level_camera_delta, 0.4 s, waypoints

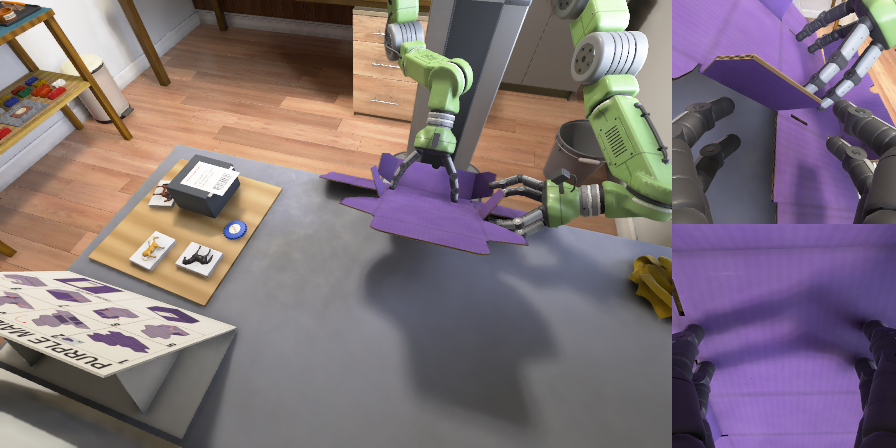R 186 627 555, -20 76 -61, 95 1 -30, 126, tips 19 -74 147, 18 74 147, -18 74 147, -18 -74 147. L 319 586 461, -84 46 29, 31 -5 95, 81, tips 18 48 147, 18 -49 146, -18 -48 147, -18 48 147. Base. Camera 645, -3 81 59, 100 4 0

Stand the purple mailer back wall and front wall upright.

R496512496502499498492t499513504i500488504m500499500r500501500 L465505505500499499499t500499500i500501501m500499500r500501500 B500500500
